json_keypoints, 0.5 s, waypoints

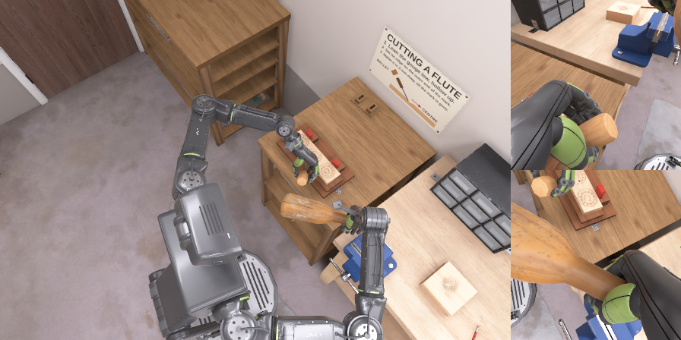R 472 -55 1071, -37 -20 -91, 62 67 -40, 0, tips 14 47 121, 21 45 123, 5 43 121, -13 47 122, -27 47 108. L 445 192 988, -35 -45 -82, -86 51 9, 31, tips -4 -22 121, 21 -67 125, 4 -69 126, -12 -71 122, -27 -66 109. Base. Camera 95 -264 2278, 14 39 -91, 93 -38 -2
{"right": {"points": [516.3, -31.4, 1179.5, 465.7, -61.7, 1074.6, 478.2, -48.3, 1066.6], "thumb": [14.4, 47.3, 120.6], "index": [21.3, 44.7, 123.3], "middle": [4.7, 42.9, 121.5], "ring": [-12.8, 46.6, 121.7], "little": [-26.9, 47.3, 108.3]}, "left": {"points": [486.4, 245.9, 1086.8, 422.9, 205.0, 990.2, 466.3, 179.5, 985.7], "thumb": [-3.9, -22.4, 121.3], "index": [20.9, -66.7, 124.6], "middle": [4.2, -69.1, 125.6], "ring": [-12.0, -71.1, 122.1], "little": [-27.0, -65.6, 109.4]}, "base": [0.0, 0.0, 0.000]}

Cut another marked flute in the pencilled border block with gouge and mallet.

{"right": {"points": [518.3, -31.9, 1180.9, 466.0, -60.5, 1076.3, 478.3, -46.9, 1068.3], "thumb": [24.2, 81.7, 99.4], "index": [16.7, 12.8, 100.6], "middle": [5.3, 35.6, 117.4], "little": [-26.7, 46.6, 108.1]}, "left": {"points": [485.0, 243.6, 1093.8, 428.8, 198.8, 996.1, 458.3, 181.2, 993.3], "thumb": [3.3, -58.1, 109.4], "index": [20.4, -47.5, 118.0], "middle": [5.1, -57.8, 121.5], "ring": [-12.1, -67.3, 121.0], "little": [-27.9, -65.8, 109.4]}, "base": [0.1, 0.1, 0.000]}
